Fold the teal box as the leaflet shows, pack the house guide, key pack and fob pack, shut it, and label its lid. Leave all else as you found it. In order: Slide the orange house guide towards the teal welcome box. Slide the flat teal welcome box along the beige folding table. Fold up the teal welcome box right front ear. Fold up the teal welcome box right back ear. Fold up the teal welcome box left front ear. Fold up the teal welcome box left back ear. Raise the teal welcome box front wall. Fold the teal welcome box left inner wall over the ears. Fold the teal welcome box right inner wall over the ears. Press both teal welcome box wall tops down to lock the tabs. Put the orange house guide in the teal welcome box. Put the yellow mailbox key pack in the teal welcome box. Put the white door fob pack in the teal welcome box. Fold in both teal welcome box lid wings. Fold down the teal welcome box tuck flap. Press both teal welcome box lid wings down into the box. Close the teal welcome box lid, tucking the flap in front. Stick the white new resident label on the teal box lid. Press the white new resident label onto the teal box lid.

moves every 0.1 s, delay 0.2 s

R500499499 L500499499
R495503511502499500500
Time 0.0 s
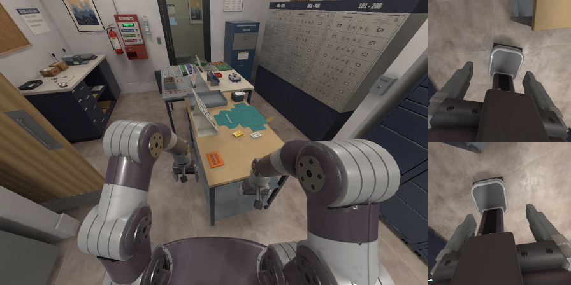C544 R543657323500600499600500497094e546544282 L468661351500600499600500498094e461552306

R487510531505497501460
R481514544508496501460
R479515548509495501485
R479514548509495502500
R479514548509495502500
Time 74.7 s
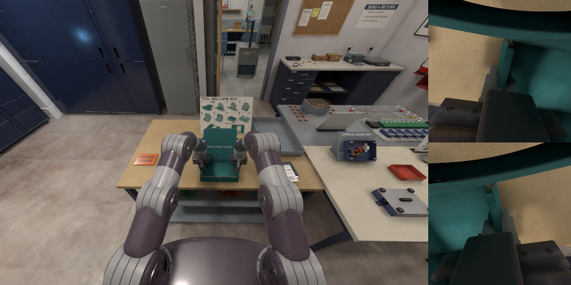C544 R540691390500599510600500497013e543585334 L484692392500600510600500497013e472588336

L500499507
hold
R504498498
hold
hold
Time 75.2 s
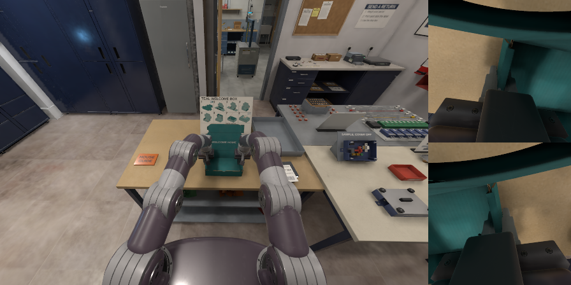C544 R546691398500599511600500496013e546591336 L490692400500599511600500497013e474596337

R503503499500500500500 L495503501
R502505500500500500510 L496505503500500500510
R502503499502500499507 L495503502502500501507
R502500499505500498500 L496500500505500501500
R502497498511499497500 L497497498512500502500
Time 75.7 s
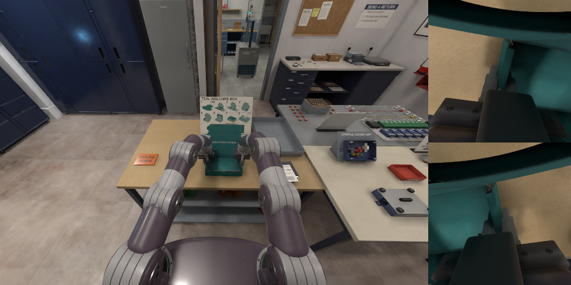C544 R546692399501599511600500496013e546593337 L490693401500599511600501496024e474598338

R502496498517499497500 L497497498517500502500
R501496498517499497500 L498496498517501502500
R501497498515499497500 L498497498515501503500
R500498499513499497500 L499498498513500503500
R499498499512499498500 L499498498512500501500
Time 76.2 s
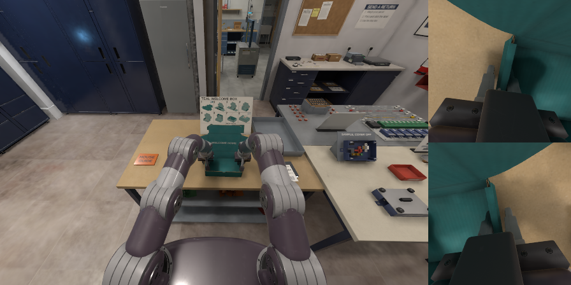C544 R547692399505595531600496496021e545585334 L489692402497595531600504496021e476589335

R498497499511499500500 L499498498511501500500
R498499497511499500500 L499500497511501500500
R499502497511499500500e501524472 L500502497510501500500e500506494
R500505496509500500500 L500505496508501499500
R500507497 L500508497
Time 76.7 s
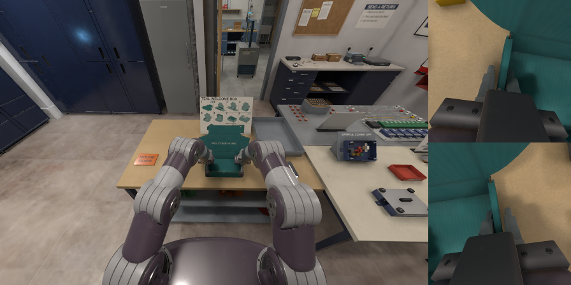C544 R547691400508586551600493496020e544588325 L489692402495586551600508497020e478587331

R500506498 L499506498502500500500
hold
R500504498 L499505498
L499505498
hold
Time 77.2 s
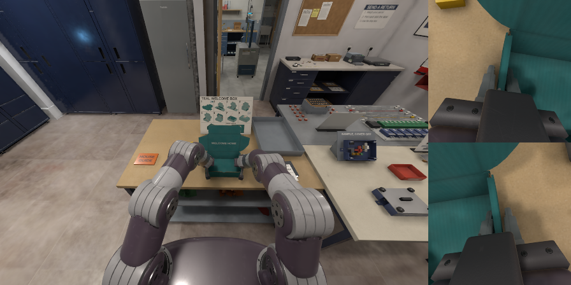C544 R547692400508582557600493496020e545594320 L489692402496582558600507496020e478589330

hold
R500505499
R500507499 L498506498
R500509499 L498508498
R500511499 L499510498
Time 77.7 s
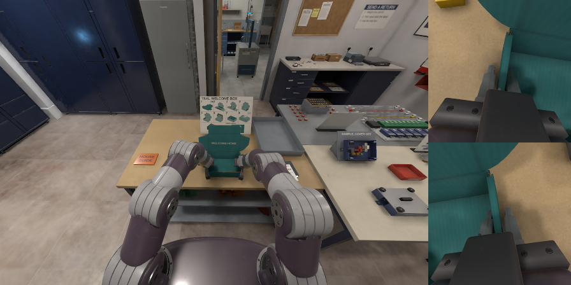C544 R547692400508582557600493496020e545594320 L489692402496582557600507496020e478589330

L499510498
hold
hold
hold
hold
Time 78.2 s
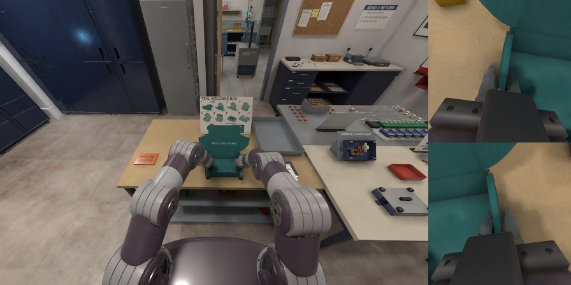C544 R547693400507583556600494496020e545594322 L489693402496582557600507497020e478589331

L499507499
R500508500
R500511500 L499509499
R500514500 L499513499
hold
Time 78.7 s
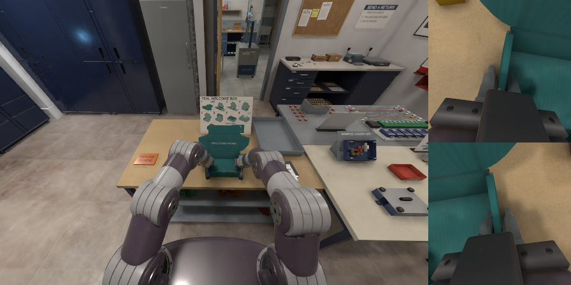C544 R547693400508583555600494496020e544593322 L489693402496583556600507497020e478589331

R500514500
hold
hold
hold
hold
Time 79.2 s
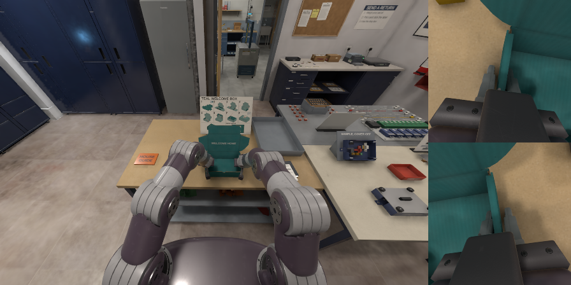C544 R547693400507583556600494496020e544594323 L489693403496583556600506497020e478589332

hold
hold
R501512501504500499500 L499509501505501500500
R501509502506500499500 L499506503507501500500
R501508502507500499500 L499505503508501501500
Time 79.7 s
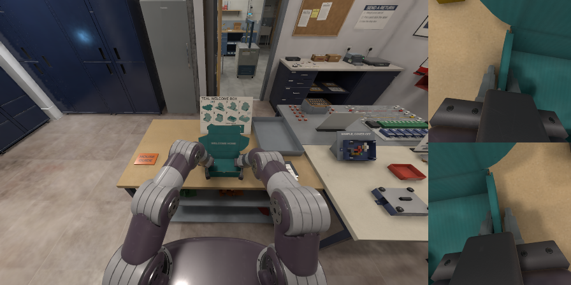C544 R547693400507583556600494496020e544594323 L489693402496583556600506497020e478589332

R501508502507500499500 L499505503508501501500
R501509502508500500500 L499506503508501500500
R501510502507500500500 L499507503508501500500
R501511501505500499500
R501513500 L499511501
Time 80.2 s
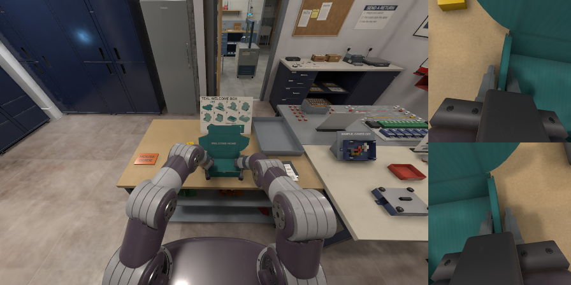C543 R547692402507578562600494496020e545598317 L489692404497578562600506497020e477591330

hold
hold
hold
R501509499500500500500
R501504498499500500497
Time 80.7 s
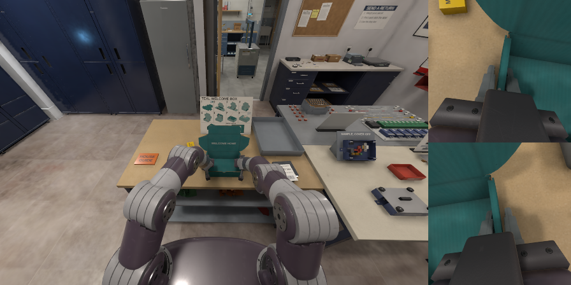C543 R547691402508576564600493496020e545600315 L489691404497576564600506497020e477592329

R501503499500500500500 L498511501
L498511501503500501500
hold
R502503501
R502506501
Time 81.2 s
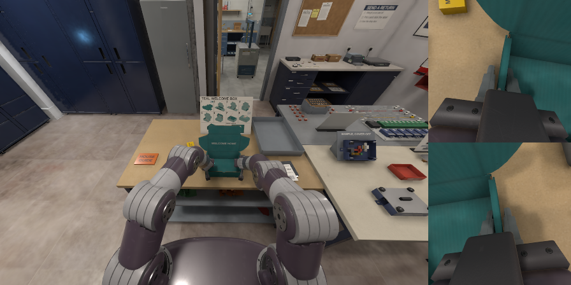C544 R547691401507578562600494496018e545598316 L489691404497577564600506497020e477592328

R502508501
R502509501
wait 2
R502510500
R502512500
R502514500
R502515500
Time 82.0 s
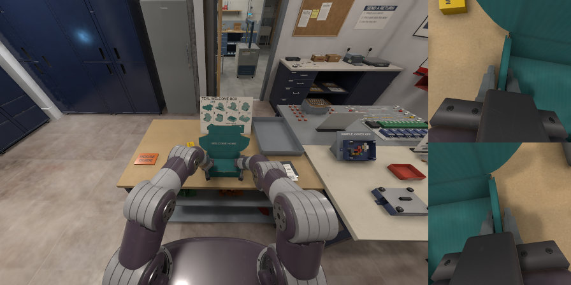C543 R547691401507578562600494496018e545598317 L489691404497576564600506497020e477592328

R502517500
R502517500
R502517500
hold
hold
R501510499500500499503 L498507498499500501500
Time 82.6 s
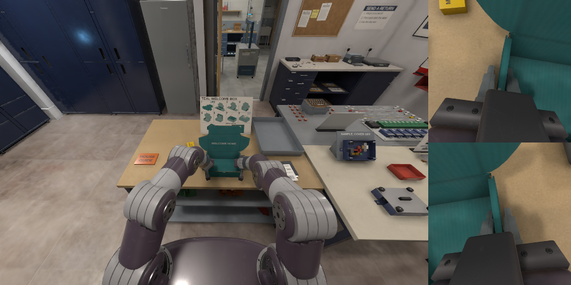C543 R547692402507578562600494496018e545598318 L489691404497576564600506497020e477592329

R500503498498500499500 L499502496496500501500
R500501497496500499500 L499501495495500501500
R500499498497500500500 L499500495494501500500
R500499499499500500500 L499499496496501500500
R499498499
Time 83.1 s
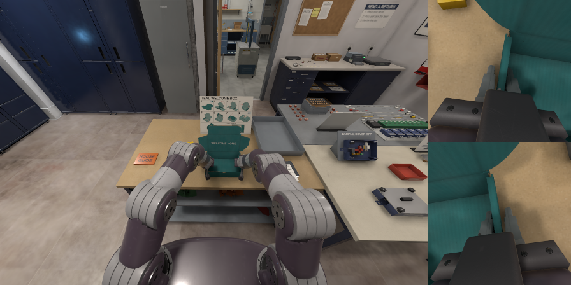C544 R547692398508582556600493496021e544593319 L489692401496581558600507497020e477589328

hold
hold
R500500499
L499500499
R502500499 L497500499
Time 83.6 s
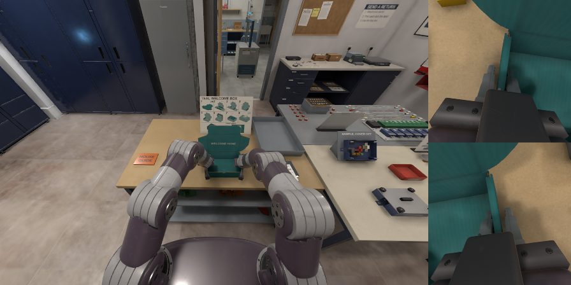C544 R547692399508583556600493496021e544592320 L489692401496583556600507496020e477587329

R504499499 L495500498
hold
hold
hold
R503503499
R503507498
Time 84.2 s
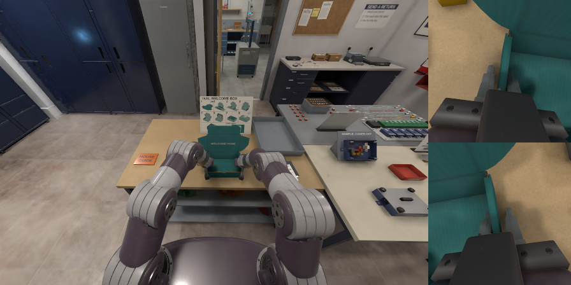C544 R547692399507582556600494496022e545592319 L488692400497583556600507496021e477587329

R503509498
R503511498
R504511498
R504510498 L497500500
R504509498500500499500
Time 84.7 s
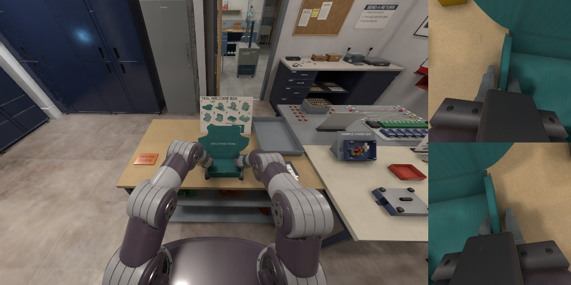C544 R547693399507582556600494496022e545594320 L488692401497582556600507496021e477588330

hold
hold
R503509499 L498503500
R502510499 L499507500
R502512499 L499509500
